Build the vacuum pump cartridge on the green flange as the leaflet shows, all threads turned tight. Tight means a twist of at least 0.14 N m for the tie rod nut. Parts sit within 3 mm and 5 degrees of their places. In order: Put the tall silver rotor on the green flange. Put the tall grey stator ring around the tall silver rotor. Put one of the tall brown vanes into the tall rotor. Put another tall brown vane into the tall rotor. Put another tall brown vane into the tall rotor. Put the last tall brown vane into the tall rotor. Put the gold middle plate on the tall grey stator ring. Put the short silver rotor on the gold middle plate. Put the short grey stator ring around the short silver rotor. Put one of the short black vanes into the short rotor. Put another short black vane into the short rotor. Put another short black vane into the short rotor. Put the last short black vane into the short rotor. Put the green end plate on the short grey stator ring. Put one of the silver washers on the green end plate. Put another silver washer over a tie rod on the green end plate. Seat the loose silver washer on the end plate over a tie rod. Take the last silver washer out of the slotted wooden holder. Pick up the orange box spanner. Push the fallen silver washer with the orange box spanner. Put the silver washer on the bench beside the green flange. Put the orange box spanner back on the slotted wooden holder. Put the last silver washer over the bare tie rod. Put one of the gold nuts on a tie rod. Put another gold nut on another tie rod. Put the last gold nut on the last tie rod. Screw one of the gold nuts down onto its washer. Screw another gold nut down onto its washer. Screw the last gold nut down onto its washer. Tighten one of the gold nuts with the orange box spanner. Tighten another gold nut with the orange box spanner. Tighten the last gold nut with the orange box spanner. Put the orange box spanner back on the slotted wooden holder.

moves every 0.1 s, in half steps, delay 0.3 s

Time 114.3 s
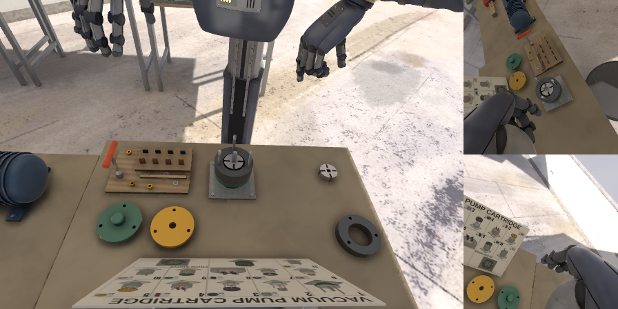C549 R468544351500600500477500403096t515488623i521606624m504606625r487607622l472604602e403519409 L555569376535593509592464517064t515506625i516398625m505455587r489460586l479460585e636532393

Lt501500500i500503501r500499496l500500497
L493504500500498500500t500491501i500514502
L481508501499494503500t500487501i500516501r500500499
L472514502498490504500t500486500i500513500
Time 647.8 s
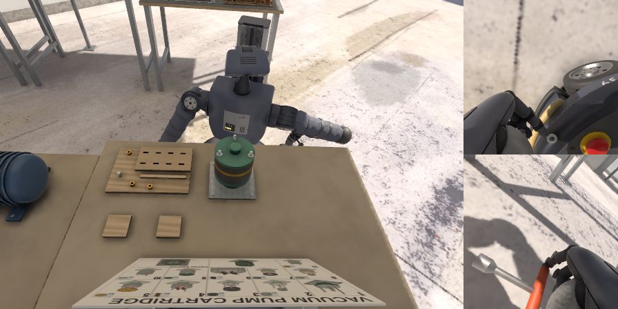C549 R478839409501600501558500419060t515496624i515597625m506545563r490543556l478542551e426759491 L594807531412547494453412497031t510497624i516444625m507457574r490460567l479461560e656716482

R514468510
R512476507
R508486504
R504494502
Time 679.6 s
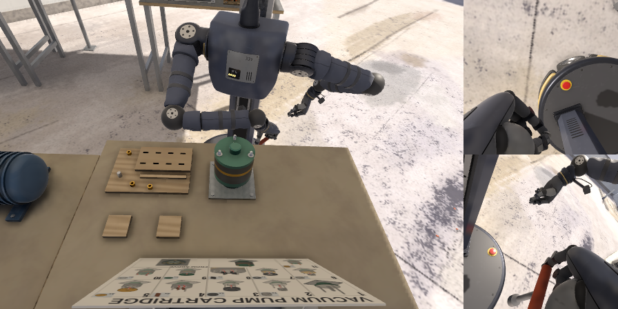C549 R553702457500600500575500566063t515492624i515596625m506545563r490543556l478542551e458656433 L600724534412547494453412497000t516455622i516442626m507457574r490460567l479461560e657638480

R500462500e503462501 L500460500e500460500
R500460500e503462501 L498460501e499460498
R500456500e502458499 L498458501e499460498
R500458500e502458499 L500460500e500460500
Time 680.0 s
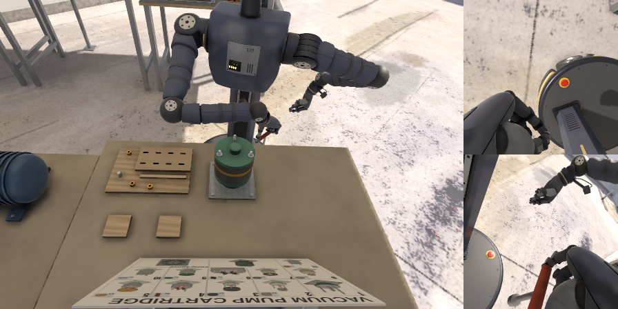C549 R553695457500600500575500566063t515492624i515596625m506545563r490543556l478542551e458647433 L600717534412547494453412497000t516455622i516442626m507457574r490460567l479461560e657629480

R500460500e502460499 L500460500e500460500
R498462501t501510502e501462502 L500462500e500460500
R498456501e502458499 L500458500e500458500
R500460500e502460499 L500462500e500460500
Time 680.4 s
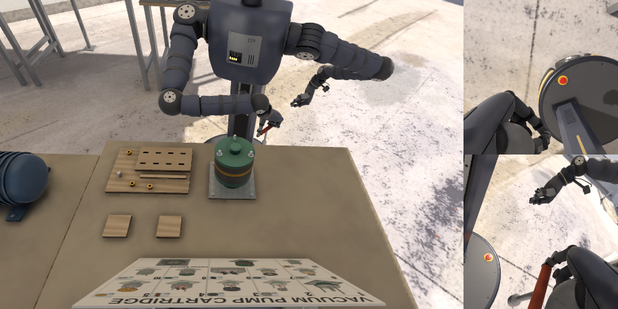C549 R553685457500600500575500566063t515492624i515596625m506545563r490543556l478542551e458638433 L600707534412547494453412497000t516455622i516442626m507457574r490460567l479461560e657621480

R500462500e503462501 L500462500e500462500
R500462500e501462502 L500462500e500462500
R500458500e502460499 L500458500e499460498
R500462500e503462501 L498462501e500462500
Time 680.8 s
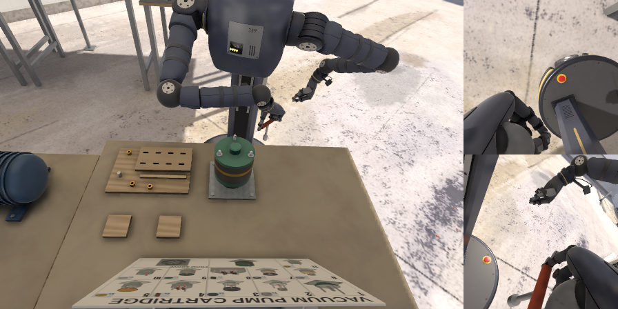C549 R553677457500600500575500566062t515493625i515596625m506545563r490543556l478542551e458630433 L600699534412547494453412497000t516455622i516442626m507457574r490460567l479461560e657612480

R498458501e502460499 L498460501e500460500
R498458501e502460499 L500460500e500460500
R500460500e502462499 L500460500e501460497
R500466500e503464501 L500466500e500464500
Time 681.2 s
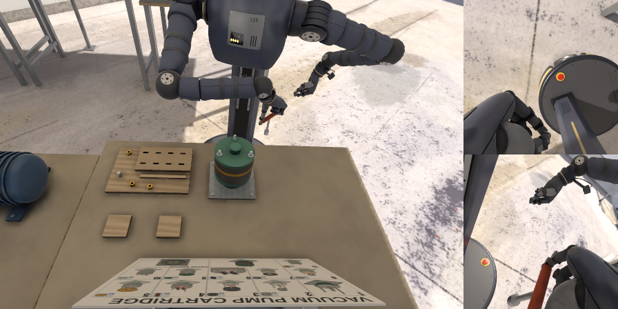C549 R553668457500600500575500566062t515493624i515596625m506545563r490543556l478542551e458621433 L600690534412547494453412497000t516455622i516442626m507457574r490460567l479461560e657603480

R500462500e503462501 L500464500e500462500
R500460500e501462502 L500462500e500462500
R500460500e503460501 L500460500e499460498
R500460500e502458499 L500460500e500458500
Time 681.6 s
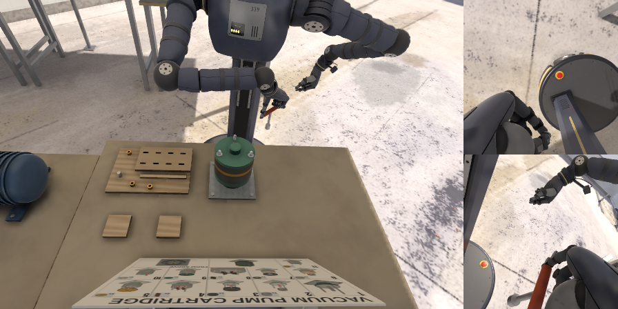C549 R553660457500600500575500566062t515493624i515596625m506545563r490543556l478542551e458613433 L600682534412547494453412497000t516455622i516442626m507457574r490460567l479461560e657595480

R498458501e502458499 L498458501e500458500
R498456501e500460500 L498456501e502458499
R499458498e502460499 L500460500e499460498
R500460500e502460499 L500462500e499460498
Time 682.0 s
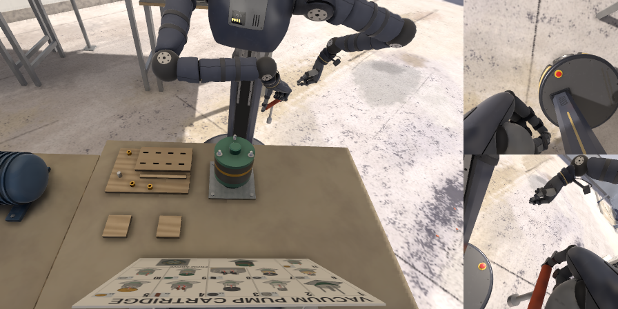C549 R553650457500600500575500566062t515493624i515596625m506545563r490543556l478542551e458604433 L600672534412547494453412497000t516455622i516442626m507457574r490460567l479461560e657586480

R500460500e503460501 L500460500e500460500
R500460500e503460501 L500460500e500460500
R500460500e503460501 L500460500e500460500
R498460501e502460499 L498460501e500460500
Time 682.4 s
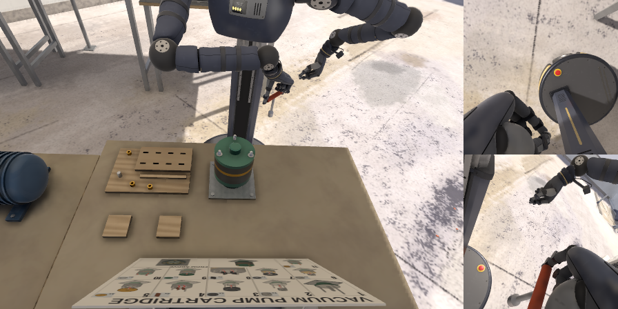C549 R553642457500600500575500566062t515493624i515596625m506545563r490543556l478542551e458595433 L600664534412547494453412497000t516455622i516442626m507457574r490460567l479461560e657577480

R498460501e502462499 L498462501e500462500
R500464500e501464502 L500466500e500464500
R500470500e502466503 L500472500e498466501
R500478500e502472503 L500478500e498472501
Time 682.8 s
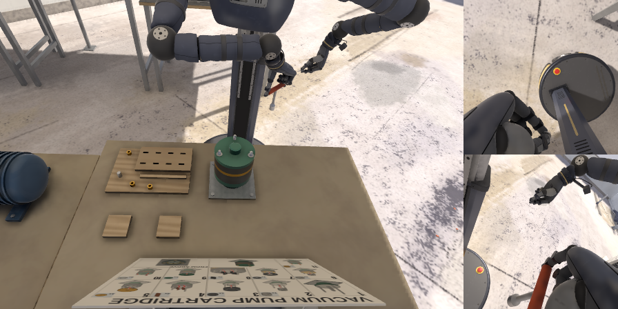C549 R553633457500600500575500566062t515493624i515596625m506545563r490543556l478542551e458586433 L600655534412547494453412497000t516455622i516442626m507457574r490460567l479461560e657568480

R498486501e501482502 L500484500e500482500
R498492501 L500490500e500490500
hold
hold
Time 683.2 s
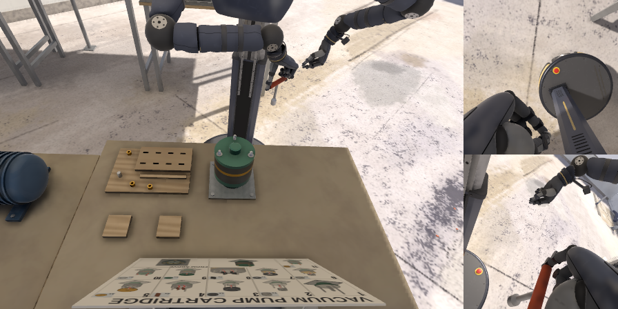C549 R553629457500600500575500566062t515493624i515596625m506545563r490543556l478542551e458580434 L600651534412547494453412497000t516455622i516442626m507457574r490460567l479461560e657563481

hold
hold
B503500500
B514500500
B529500500
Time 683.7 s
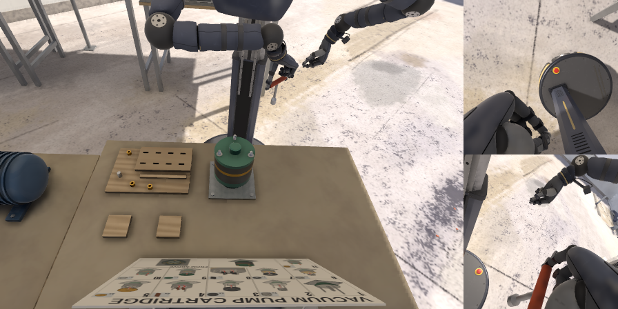C549 R553629457500600500575500566062t515493624i515596625m506545563r490543556l478542551e458580434 L600650534412547494453412497000t516455622i516442626m507457574r490460567l479461560e657562481

L497498492 B542500500
B551500500
B556500500
R499498498 B554500500
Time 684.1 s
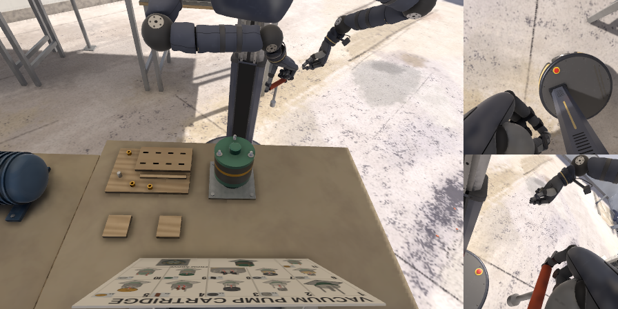C549 R551628447500600499575500566062t515493624i515596625m506545563r490543556l478542551e456580423 L598650524412547494453412497000t516455622i516442626m507457574r490460567l479461560e654562470

B547500500
B536500500
B522500501
hold
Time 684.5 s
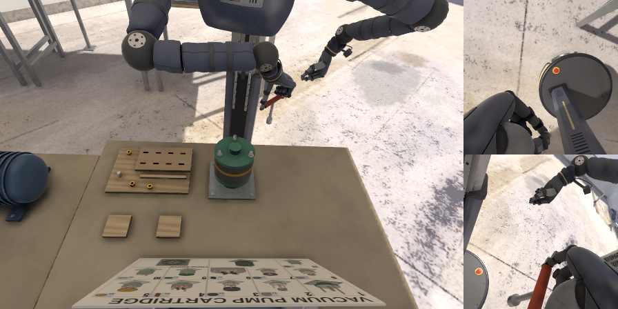C549 R545629422501600500575499566062t515493624i515596625m506545563r490543556l478542551e450580400 L592650500412547494453412497000t516455622i516442626m507457574r490460567l479461560e649562447

hold
hold
hold
hold
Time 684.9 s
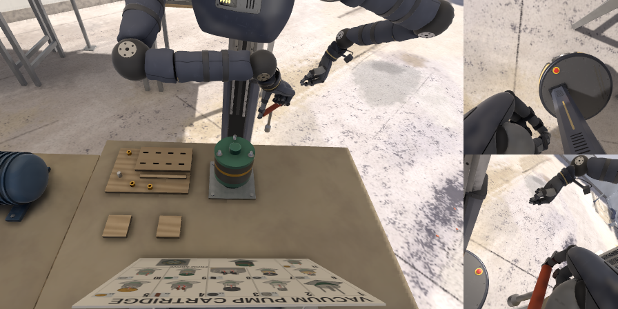C549 R544628417501600500575499566062t515493624i515596625m506545563r490543556l478542551e449580395 L591650495412547494453412497000t516455622i516442626m507457574r490460567l479461560e648562442

hold
hold
hold
R492494498500506500500 L508498480499490496500
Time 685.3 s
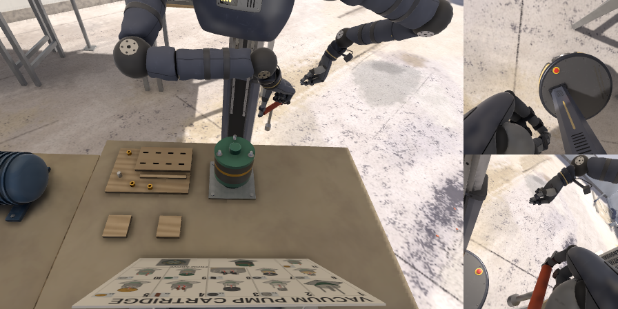C549 R544628418500600500575500566062t515493624i515596625m506545563r490543556l478542551e449580395 L591650495412547494453412497000t516455622i516442626m507457574r490460567l479461560e648562442

R480492492500512500500 L518496452500480490500
R468494485500516500500t499509502i500489502 L523494431500470486500
R460496481500520500500 L526492417497464485500
R453498481500526500500 L530490409497458485500
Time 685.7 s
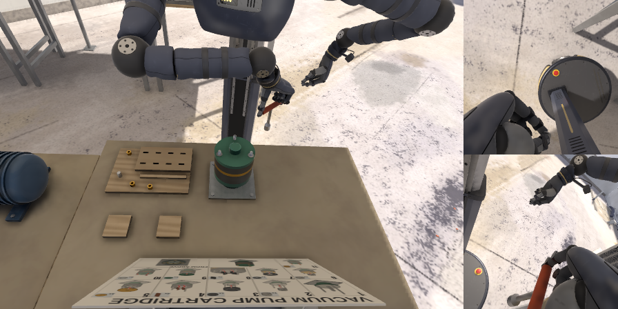C549 R542628417500600500578500563062t515493624i515596625m506545563r490543556l478542551e446579395 L593650490414550488450414493000t516455622i516442626m507457574r490460567l479461560e648560440

R448498480500530500500 L534490404497454488500
R442498474498534501500 L533490403496450491500
R435498472498536501500 L531488399496448491500
R429498471500538500500 L528488399494446492500
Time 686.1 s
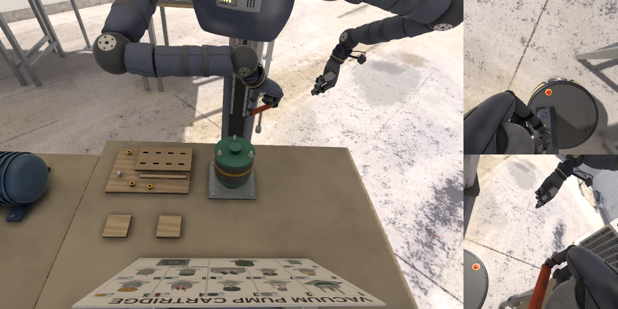C549 R532627413500600500588500547063t515492624i515595626m506545563r490543556l478542551e433579399 L600648470428558462445419478000t516455622i516442626m507457574r490460567l479461560e650552432

R427498467500540500500 L527488402494444495500
R425498468498542501500 L524490404493442500500
R425498468498542501500 L521490403491440501500
R427498467501542502500 L518490406492438503500
